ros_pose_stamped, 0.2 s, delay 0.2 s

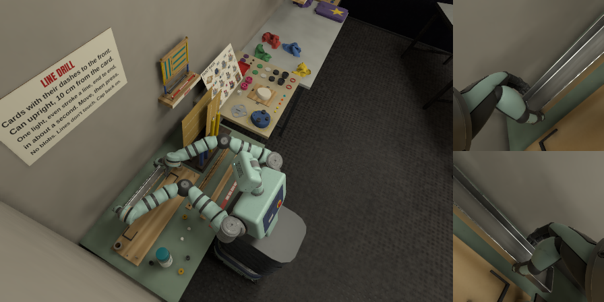R 677 112 114, 1 0 -100, 100 7 2, 45, tips 13 8 104, 18 65 105, 4 66 105. L 655 441 116, 2 1 -100, -100 -7 -2, 45, tips 13 -9 105, 18 -66 106, 3 -66 105. Base. Camera 62 590 1481, 22 -50 -84, -84 -54 10
right_pose: {position: {x: 0.6773, y: 0.1121, z: 0.1139}, orientation: {x: 0.681, y: 0.732, z: 0.007, w: 0.004}}
right_gripper: {position: 0.0447}
right_thumb: {thumb_x: 0.0130, thumb_y: 0.0082, thumb_z: 0.1044}
right_index: {index_x: 0.0176, index_y: 0.0652, index_z: 0.1051}
right_middle: {middle_x: 0.0036, middle_y: 0.0657, middle_z: 0.1053}
left_pose: {position: {x: 0.6548, y: 0.4406, z: 0.1159}, orientation: {x: -0.731, y: 0.682, z: -0.004, w: 0.010}}
left_gripper: {position: 0.0447}
left_thumb: {thumb_x: 0.0128, thumb_y: -0.0087, thumb_z: 0.1047}
left_index: {index_x: 0.0175, index_y: -0.0657, index_z: 0.1055}
left_middle: {middle_x: 0.0034, middle_y: -0.0662, middle_z: 0.1052}
base: {forward: 0.0000, left: 0.0000, turn_left: 0.000}

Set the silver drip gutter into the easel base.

right_pose: {position: {x: 0.6252, y: 0.1478, z: 0.0858}, orientation: {x: 0.678, y: 0.735, z: -0.001, w: 0.002}}
right_gripper: {position: 0.0298}
right_thumb: {thumb_x: 0.0149, thumb_y: 0.0283, thumb_z: 0.1014}
right_index: {index_x: 0.0169, index_y: 0.0519, index_z: 0.1031}
right_middle: {middle_x: 0.0037, middle_y: 0.0584, middle_z: 0.1037}
left_pose: {position: {x: 0.6007, y: 0.4766, z: 0.0851}, orientation: {x: -0.734, y: 0.679, z: -0.003, w: 0.003}}
left_gripper: {position: 0.0298}
left_thumb: {thumb_x: 0.0144, thumb_y: -0.0305, thumb_z: 0.1016}
left_index: {index_x: 0.0172, index_y: -0.0535, index_z: 0.1036}
left_middle: {middle_x: 0.0036, middle_y: -0.0591, middle_z: 0.1043}
base: {forward: 0.0000, left: -0.0001, turn_left: 0.000}
